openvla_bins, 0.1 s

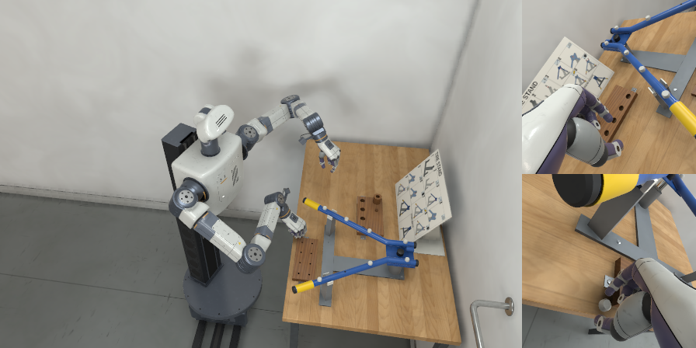R 167 276 2017, 3 72 70, 91 27 -32, 18, tips 15 24 125, 15 70 125, 6 43 74, -10 40 66, -21 39 59. L 299 -27 1942, 3 72 69, -77 -43 47, 16, tips 15 -25 124, 15 -69 125, 6 -43 74, -10 -41 66, -22 -39 59. Base. Camera 2425, -3 -72 -70

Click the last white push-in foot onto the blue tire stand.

128 128 128 128 128 128 33 128 133 128 128 124 128 128 128 128 128 128 128 128 128 128 128 128 128 128 128 128 42 128 128 128 128 128 128 128 128 128 128 128 128 128 128 128 128 128 128
